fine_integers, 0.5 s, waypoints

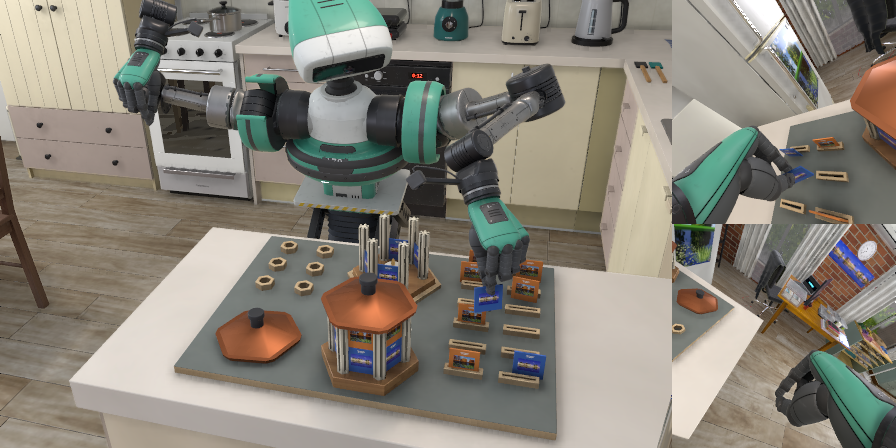R 399 -326 287, 0 0 -100, 99 -12 0, 0, tips 13 40 123, 18 51 125, 6 44 68, -10 41 60, -22 40 55. L 636 398 131, 7 8 -99, -85 -52 -11, 0, tips 15 -37 125, 17 -51 125, 6 -44 66, -10 -42 59, -22 -41 53. Base. Camera 1543 412 718, -85 -25 -47, -27 96 -3
39874,-32551,28698,23508,20835,-31,0,1271,3997,12307,1802,5063,12484,616,4382,6765,-972,4092,6028,-2168,4027,5470,63623,39785,13127,-26445,14840,-380,0,1486,-3740,12471,1670,-5065,12532,596,-4375,6602,-985,-4160,5903,-2163,-4077,5325,0,0,0

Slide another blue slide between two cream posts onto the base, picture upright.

39887,-32524,28700,23506,20834,-27,0,1460,4282,12286,1847,4811,12411,616,4378,6695,-977,4098,6031,-2138,4024,5478,56374,31294,17620,-28446,9807,896,0,1584,-4579,12214,1680,-4721,12414,593,-4375,6589,-992,-4151,5908,-2138,-4077,5315,2,-1,-2
